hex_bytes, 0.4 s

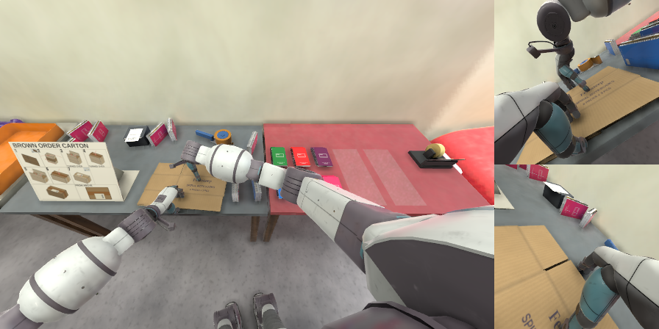R -286 745 558, 3 100 -5, -40 6 91, 119, tips 22 -11 151, 30 130 154, 6 131 154. L -330 738 357, 2 96 27, -6 27 -96, 44, tips 21 -24 153, 30 -88 155, 6 -88 154. Base. Head -14 52. Camera 769, 0 78 62, 100 0 0

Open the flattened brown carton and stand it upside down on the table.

8008008008008008001D48008008008008008008008008008027A88267F47FE7FDBC67FE7E5807800800800800800800800800800800800
